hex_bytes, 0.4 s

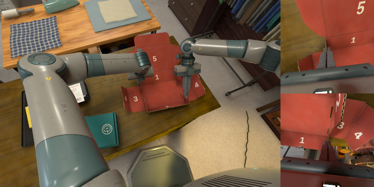R 298 717 340, 14 77 -62, 98 0 22, 2. L 31 727 418, 1 98 22, 98 -5 19, 2. Base. Camera 781, 5 91 42, 100 -5 0

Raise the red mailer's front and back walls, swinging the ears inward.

8417F57F47FF709804CC67A57FD7E07FD99A80BFFF800800800
